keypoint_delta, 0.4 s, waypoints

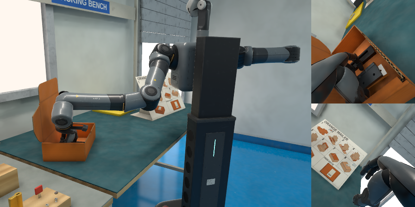R 400 238 1702, -37 91 19, -80 -42 44, 52, tips 17 12 124, 27 81 124, 6 81 125, -13 40 67. L -362 461 952, -17 99 -1, 9 0 -100, 31, tips 17 -14 109, 27 -79 110, 6 -43 74, -13 -40 66. Base. Camera 1299, 1 24 97, 100 -4 0

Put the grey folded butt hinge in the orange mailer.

R500499501496499501503503496t500500500i500498500m500500499r500500500 L501423507500501495499500504t500502501i500500501m500500499r500500500 B500500500
